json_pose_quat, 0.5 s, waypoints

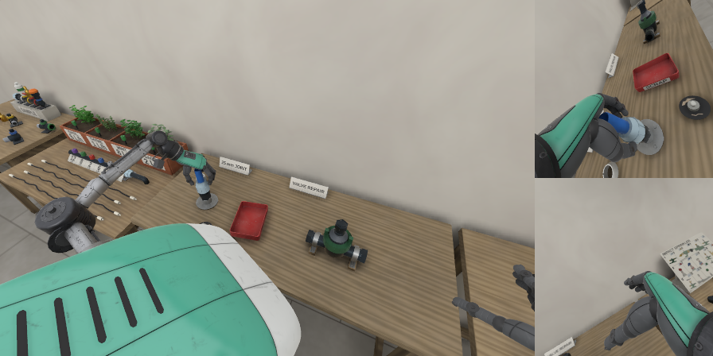R 441 -331 316, 61 70 -37, 79 -54 28, 96, tips 15 -12 123, 21 106 124, 4 106 125, -13 107 122, -28 104 102. L 449 481 116, 0 1 -100, -69 72 1, 51, tips 15 -14 124, 24 -79 125, 6 -80 125, -10 -40 66, -22 -40 59. Base. Camera 80 -144 748, 57 46 -68, 60 -80 -4
{"right": {"position": [0.441, -0.331, 0.316], "rotation": [0.153, -0.691, -0.454, -0.542], "gripper": 0.096, "thumb": [0.015, -0.012, 0.123], "index": [0.021, 0.106, 0.124], "middle": [0.004, 0.106, 0.125], "ring": [-0.013, 0.107, 0.122], "little": [-0.028, 0.104, 0.102]}, "left": {"position": [0.449, 0.481, 0.116], "rotation": [0.000, -0.375, 0.927, 0.004], "gripper": 0.051, "thumb": [0.015, -0.014, 0.124], "index": [0.024, -0.079, 0.125], "middle": [0.006, -0.080, 0.125], "ring": [-0.010, -0.040, 0.066], "little": [-0.022, -0.040, 0.059]}, "base": [0.000, 0.000, 0.000]}

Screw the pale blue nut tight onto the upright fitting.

{"right": {"position": [0.441, -0.331, 0.315]}, "left": {"position": [0.448, 0.480, 0.116], "rotation": [0.000, -0.791, 0.612, 0.002], "thumb": [0.014, -0.013, 0.124], "index": [0.024, -0.078, 0.125], "little": [-0.021, -0.040, 0.059]}}
